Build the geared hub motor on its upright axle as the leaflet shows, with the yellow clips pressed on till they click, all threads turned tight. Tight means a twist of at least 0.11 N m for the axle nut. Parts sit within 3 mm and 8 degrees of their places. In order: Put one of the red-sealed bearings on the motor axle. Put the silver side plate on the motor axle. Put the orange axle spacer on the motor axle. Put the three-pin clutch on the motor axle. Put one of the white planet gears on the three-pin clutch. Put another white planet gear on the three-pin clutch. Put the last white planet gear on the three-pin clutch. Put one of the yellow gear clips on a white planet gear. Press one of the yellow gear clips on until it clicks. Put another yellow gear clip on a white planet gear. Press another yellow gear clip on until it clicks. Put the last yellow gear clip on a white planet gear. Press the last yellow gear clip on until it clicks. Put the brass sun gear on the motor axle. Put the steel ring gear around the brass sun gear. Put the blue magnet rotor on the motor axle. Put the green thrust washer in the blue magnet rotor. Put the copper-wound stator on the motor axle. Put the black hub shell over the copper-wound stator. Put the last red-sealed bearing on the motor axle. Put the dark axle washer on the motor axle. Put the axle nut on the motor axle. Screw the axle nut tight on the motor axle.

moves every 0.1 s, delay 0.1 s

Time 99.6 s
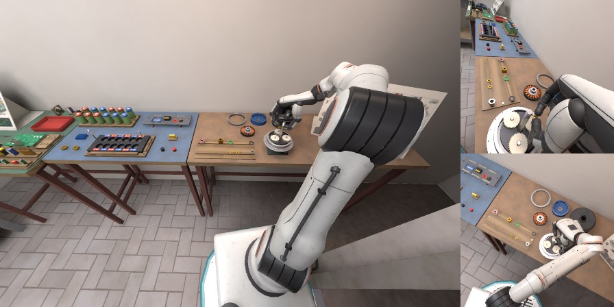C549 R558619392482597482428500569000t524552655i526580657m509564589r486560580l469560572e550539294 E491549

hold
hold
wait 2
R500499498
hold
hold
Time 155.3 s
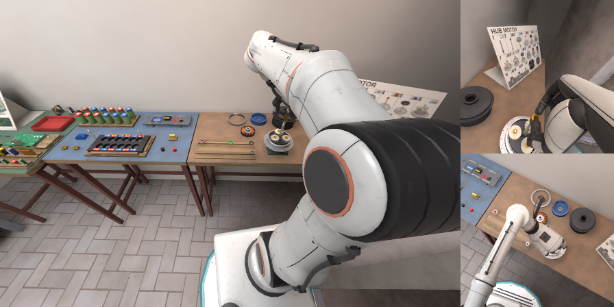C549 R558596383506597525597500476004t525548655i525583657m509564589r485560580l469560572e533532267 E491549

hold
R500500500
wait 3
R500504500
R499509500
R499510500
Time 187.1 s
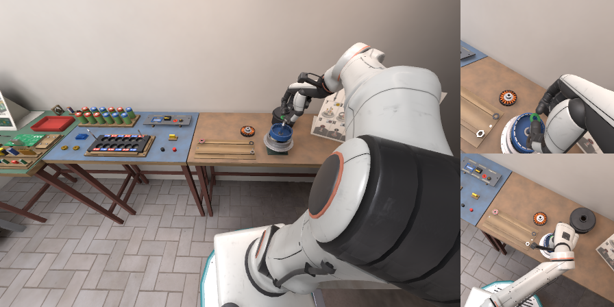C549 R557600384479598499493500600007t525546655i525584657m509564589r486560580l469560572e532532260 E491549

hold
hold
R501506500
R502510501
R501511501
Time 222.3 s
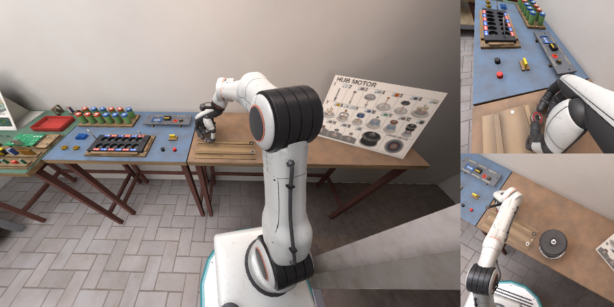C549 R466642393499594466428523565011t524544655i524591657m509562605r486557594l470555584e522542303 E491549

R501499499t500500498i501496498m500500497r500500497l500500498
Rm500500496r500500496l501501497
Rt501504499i501496499m500500496r500500496l501501496
Rt501505499m500500496r500501496l501501497
Rt501506498i501495498m500500496r500501496l500501497
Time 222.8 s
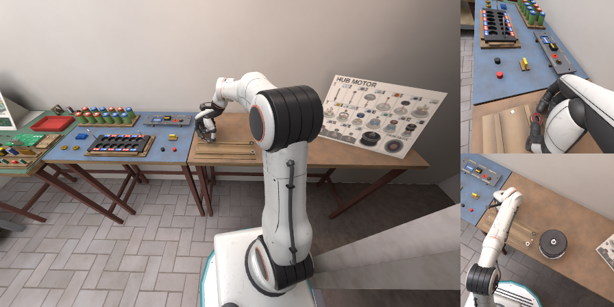C549 R466642393499594466428523565011t524543654i525589657m509562601r486557590l470556581e522542303 E491549

Rt501506498m500500496r500501496l500501497
R501497499t501507498i501493498m500501496r500501497l500501497
R506488498t501508497i501493497m500501497r500501497
R514476497502500500500i501492497m500501497r499501497l500501498
R527468496503500500500t501509497i501491496m500501497l500501498
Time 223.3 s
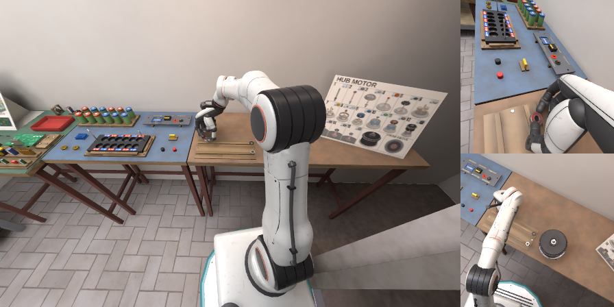C549 R468639393499594467428523565011t525543655i525589657m509563595r486559584l470558576e523542302 E491549

R538467495504500500500t501510497m500501497r500501497l500501498
R545469494504500500500
R547471493504500500500t501510496i502490496m500500498r500502498l500500498
R548473493505500500500
R548474493505500499500
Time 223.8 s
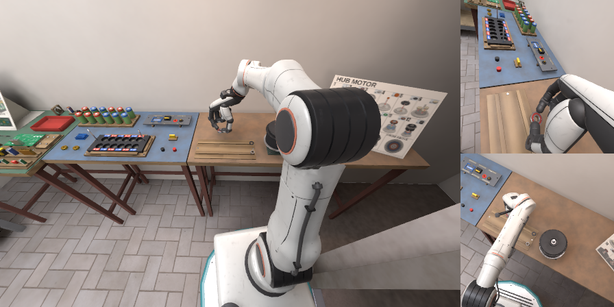C549 R489623391498597475428516567012t525543655i525589657m509564590r486561581l469559573e530536289 E491549

R549475492504500499500
R550476493504500499500
R549477493505499499500
R549478493505499499500
R551478493504500499500
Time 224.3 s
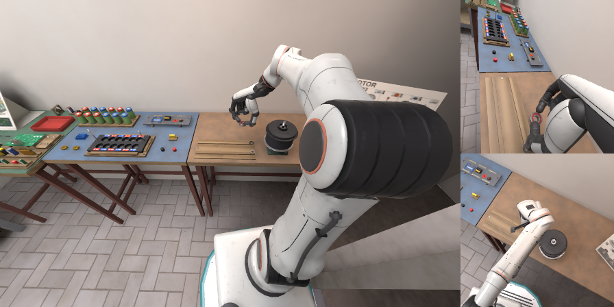C549 R515610388498599486428508569012t525543655i525588657m509564590r486561580l469559573e535533277 E491549

R551479493504500499500
R551481493504500499500
R551483493504500499500
R553485493504500499500
R550489493504500499500
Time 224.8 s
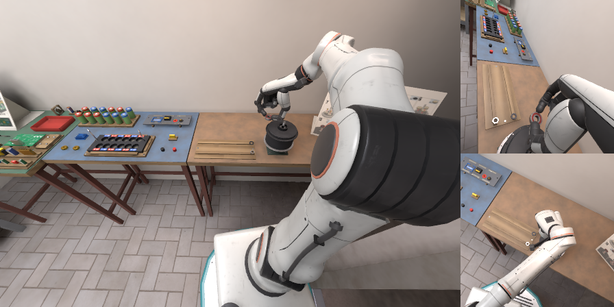C549 R543599385499600496428502569012t525543655i525588657m509564590r486561580l469559573e536533272 E491549

R538499495502500499500
R525506497501500499500
R512506498
R504502499
R500500500500500499500
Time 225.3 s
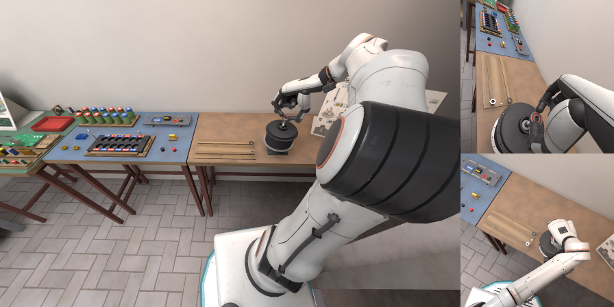C549 R558599384499600500428499569012t525543655i525588657m509564590r486561580l469559573e538533273 E491549

R500500500
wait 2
R500499499
R500500499
R500504500499500501500
R500509500498500503500
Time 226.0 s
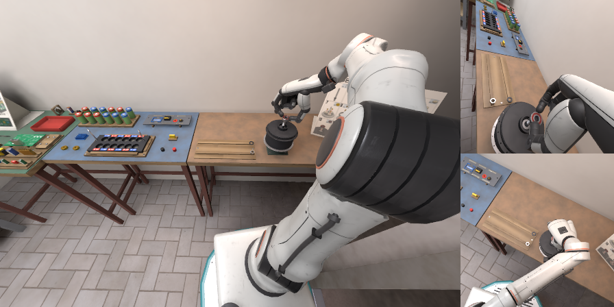C549 R558600384499600500428500569012t525543655i525588657m509564590r486561580l469559573e538533273 E491549

R500510500498500503500
R500508500
R500509499
R500513499
R500513499
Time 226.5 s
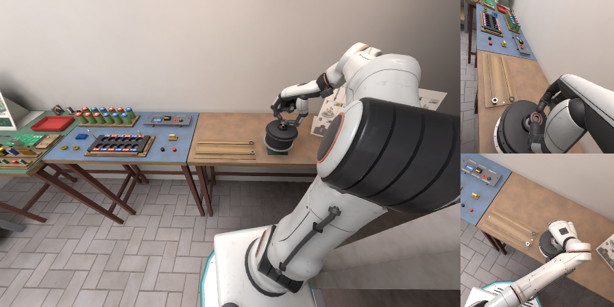C549 R558606384496600498428499569012t525543655i525588657m509564590r486561580l469559573e540533275 E491549

R499510499
R500505499
hold
hold
hold
hold
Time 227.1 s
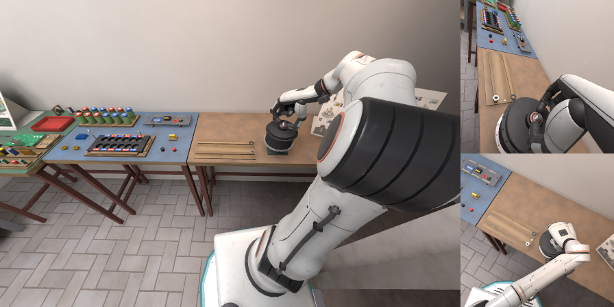C549 R558609384496600498428499569012t525543655i525588657m509564590r486561580l469559573e540533275 E491549

hold
R499500500
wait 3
Rt501505498i501495498
Rt500501500i500499500
Rt500499500i500501500
Rt500498500i500502500
Rt500497500i500503500
